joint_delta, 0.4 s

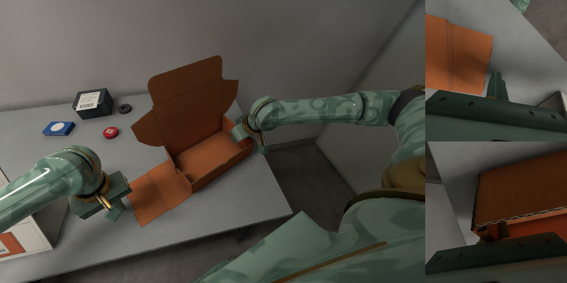R joints 65 72 -77 123 65 -70 72, 482 -314 26, 46 6 -89, -12 99 0, 9. L joints 74 33 -80 114 106 -115 124, 425 114 27, -1 0 -100, -13 99 0, 0. Torso joints 252. Base. Camera 168 -37 501, 55 -31 -77, -49 -87 0

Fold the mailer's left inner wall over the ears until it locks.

R498494497490503502495497 L478488497477468515482501
